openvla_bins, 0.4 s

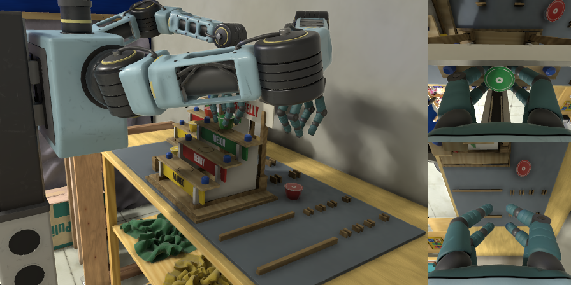R 195 -32 872, -3 95 31, 84 -15 52, 20, tips 19 -18 131, 19 18 131, -19 19 131, -19 -18 131. L 34 -65 1057, -3 95 32, 54 28 -79, 24, tips 18 20 131, 19 -20 131, -19 -22 131, -19 21 131. Base. Camera 477, 3 -95 -31

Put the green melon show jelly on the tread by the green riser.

128 128 128 128 128 128 46 128 128 128 128 128 128 128 128 128 128 128 128 128 134 130 128 128 128 21 128 128 128 128 128 128 128 128 128 128 128 128 128 128 128
